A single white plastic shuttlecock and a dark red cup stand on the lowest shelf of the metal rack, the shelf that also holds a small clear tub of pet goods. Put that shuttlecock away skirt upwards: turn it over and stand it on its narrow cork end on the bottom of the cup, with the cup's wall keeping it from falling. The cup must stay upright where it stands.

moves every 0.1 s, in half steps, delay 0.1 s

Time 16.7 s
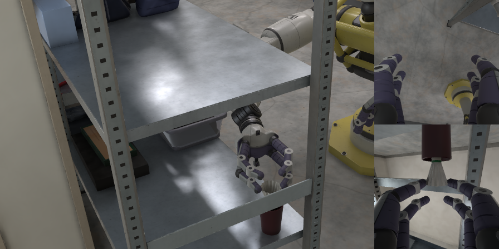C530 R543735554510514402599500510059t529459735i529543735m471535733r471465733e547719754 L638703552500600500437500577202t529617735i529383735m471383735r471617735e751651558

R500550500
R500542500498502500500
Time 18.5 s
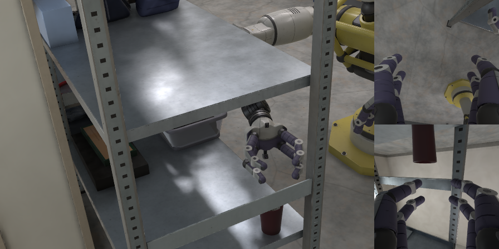C530 R553733569508512401600500508085t529445735i529555735m471553735r471447734e539702766 L638703552500600500437500577202t529617735i529383735m471383735r471617735e751651558

R563480583e490394551
R557484573r500499500e493422546
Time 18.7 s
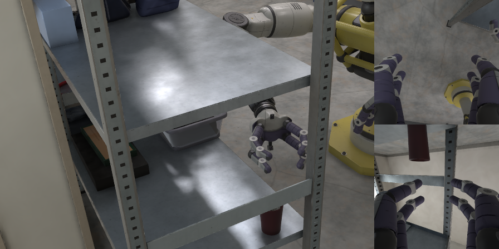C530 R559731579508512401600500508084t529445734i529555734m471554735r471446734e537686771 L638703552500600500437500577202t529617735i529383735m471383735r471617735e751651558

R543492553
R527494533
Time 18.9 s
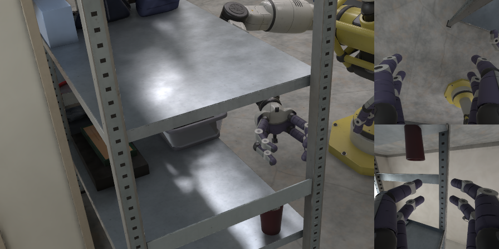C530 R564730586508513401600500508084t529445734i529555734m471554735r471446734e536676776 L638703552500600500437500577202t529617735i529383735m471383735r471617735e751651558

R515494514
R507498504
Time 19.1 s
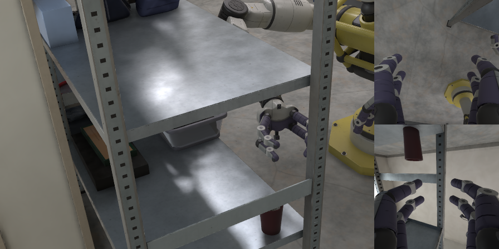C530 R566729589509513401600500509084t529445734i529555734m471554735r471446734e536673778 L638703552500600500437500577202t529617735i529383735m471383735r471617735e751651558

hold
hold
